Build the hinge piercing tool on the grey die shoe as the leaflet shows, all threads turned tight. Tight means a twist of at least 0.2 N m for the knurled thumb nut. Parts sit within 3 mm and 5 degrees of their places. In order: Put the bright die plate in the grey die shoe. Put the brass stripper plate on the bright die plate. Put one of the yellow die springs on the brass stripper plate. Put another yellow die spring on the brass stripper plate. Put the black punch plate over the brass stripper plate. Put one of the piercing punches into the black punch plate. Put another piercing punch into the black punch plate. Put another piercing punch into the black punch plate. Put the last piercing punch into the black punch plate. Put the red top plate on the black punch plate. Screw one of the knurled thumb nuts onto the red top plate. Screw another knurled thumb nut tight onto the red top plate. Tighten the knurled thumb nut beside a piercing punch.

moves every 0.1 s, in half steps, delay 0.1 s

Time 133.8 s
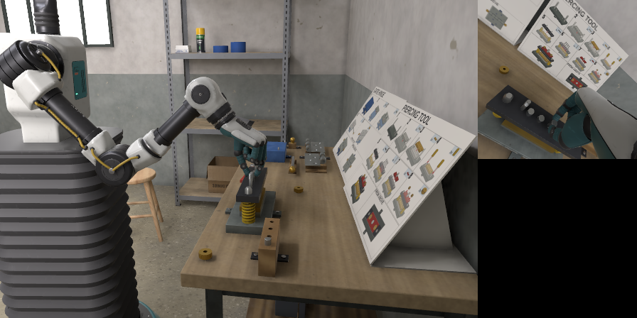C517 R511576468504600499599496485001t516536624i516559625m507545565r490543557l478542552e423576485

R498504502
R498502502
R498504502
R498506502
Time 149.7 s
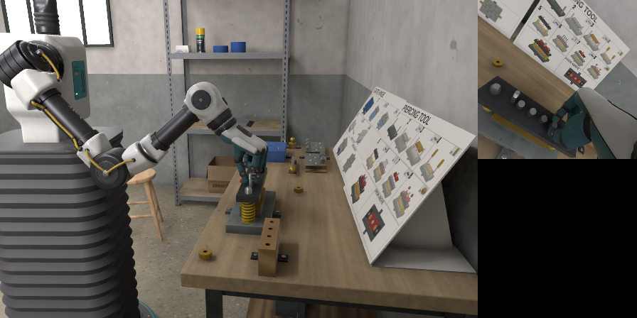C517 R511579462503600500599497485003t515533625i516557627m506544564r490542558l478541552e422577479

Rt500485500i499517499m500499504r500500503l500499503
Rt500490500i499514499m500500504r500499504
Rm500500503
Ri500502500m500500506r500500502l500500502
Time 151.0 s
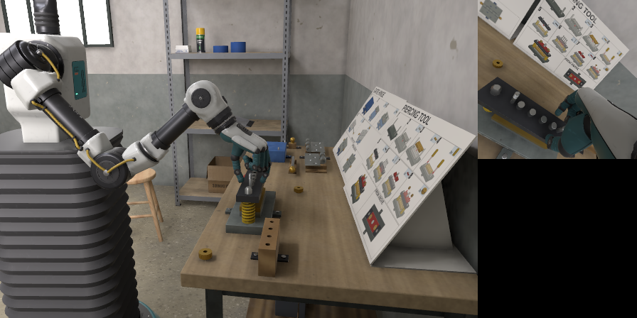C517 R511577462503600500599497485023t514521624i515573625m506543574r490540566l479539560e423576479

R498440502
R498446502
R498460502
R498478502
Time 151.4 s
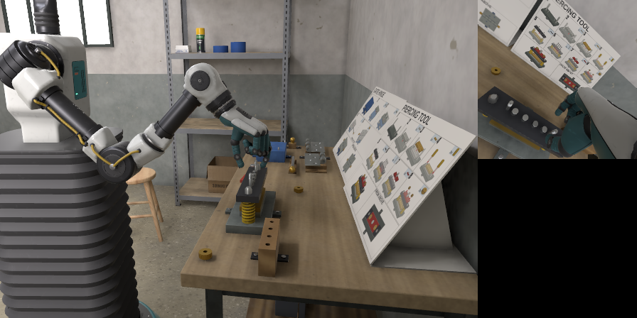C517 R511568462503600500599497485023t514521624i515573625m506543574r490540566l479539560e428572478

hold
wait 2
Ri500501500m500500501
Rt500493502i501509502m499501510
Rt500481502i503519502m498514535
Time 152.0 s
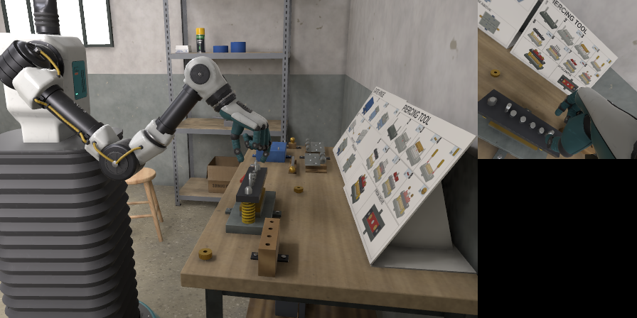C517 R511565462503600500599497485023t514521624i515573625m506543574r490540566l479539560e429570478

Rt501473499i506524500m497543547
Rt501475497i507522497m499557538
Ri506514497m502543516
Rm503524501
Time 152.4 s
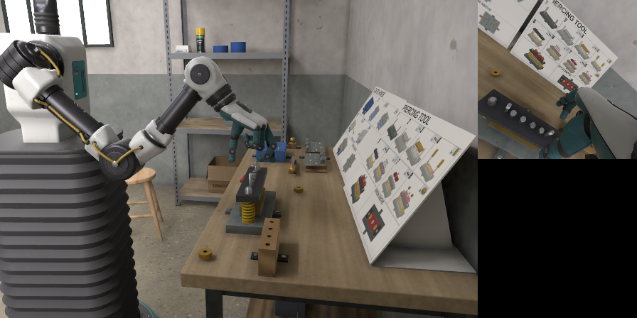C517 R511565462503600500599497485080t515495625i521599626m504581624r490540566l479539560e429571478

Rm502510499
hold
Rm500503500
hold
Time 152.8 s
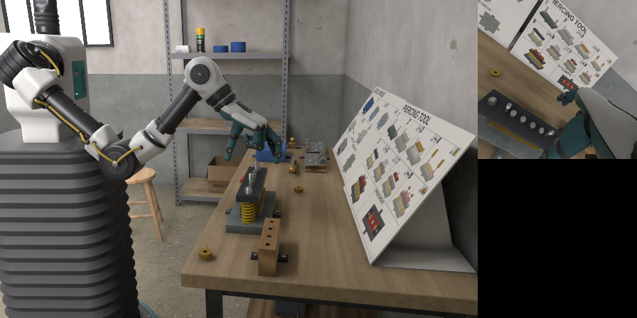C517 R511565462503600500599497485096t515488623i524606624m506605625r490540566l479539560e429571478

B500503500
B502511500
B504522500
B505535499
B507546499
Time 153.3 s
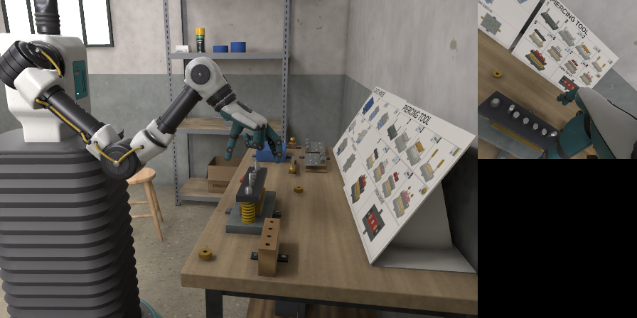C517 R511565465503600500599497485096t515488623i524606624m506606625r490540566l479539560e430570483

B508554500
B509561500
B510565499
B510566499
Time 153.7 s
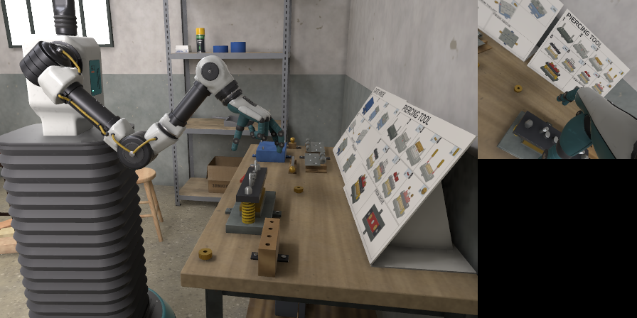C517 R515565488503600500599497485096t515488623i524606624m506606625r490540566l479539560e433570505

B510566499
B510564499
B509558499
B507551500
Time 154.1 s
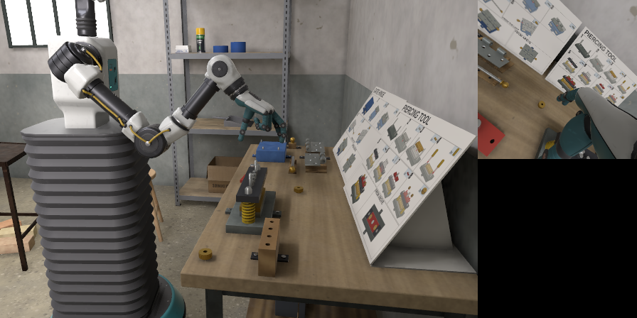C517 R519565515503600500599497484096t515488623i524606624m506606625r490540566l479539560e437571531

B506542500
R496496498 B505531500
B503518500
hold
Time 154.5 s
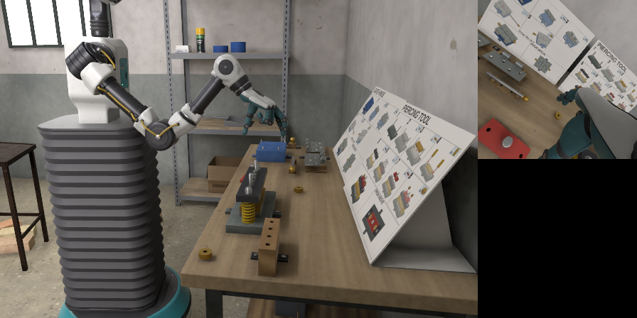C517 R522565532503600499599497484096t515488623i524606624m506606625r490540566l479539560e440571549

hold
hold
hold
hold
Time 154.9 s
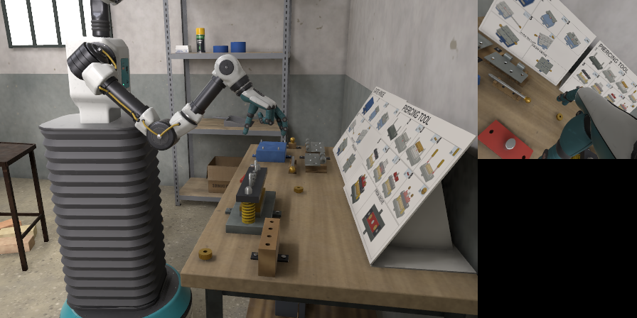C517 R522565534503600500599497484096t515488623i524606624m506606625r490540566l479539560e440571551

hold
hold
hold
hold
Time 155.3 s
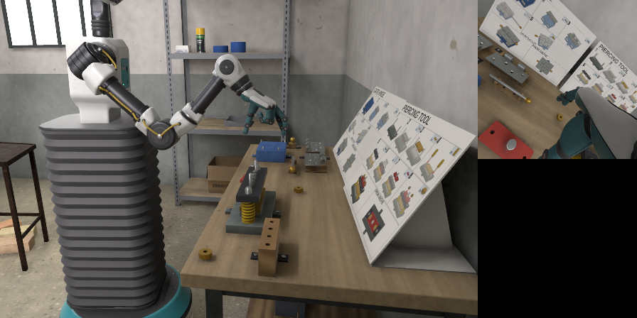C517 R522565535503600500599497484096t515488623i524606624m506606625r490540566l479539560e440570551

hold
R493508509500502500500t500504501i500498501m500497500
R486524517500506500500t500516501i500488501m500488500
R477546528500510502500t500516501m500488500
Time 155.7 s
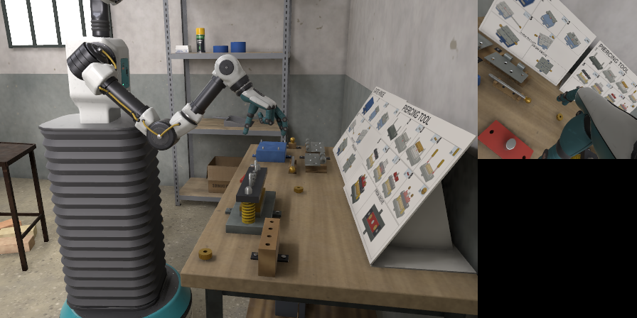C517 R522566535503600500599497484096t515489623i524605624m506606625r490540566l479539560e440571552

R471562536500512502500t500513500i500488500m500488500
R468572539500512504500t499512500i500490500m500488500
R471568536500512502500t499514500i500488500m500488500
R478554526500510502500t500514500i500489500m500488500
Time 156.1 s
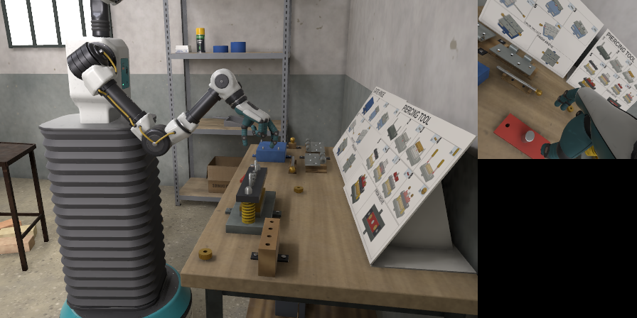C517 R517578541501600500597499476068t515507624i524589626m506590625r490540566l479539560e432578560

R482538519500508502500t500505500i500489500m500488500
R491518509t500502500i500495500m500495500
Rt500502500i500494500m500495500
Rm500497500
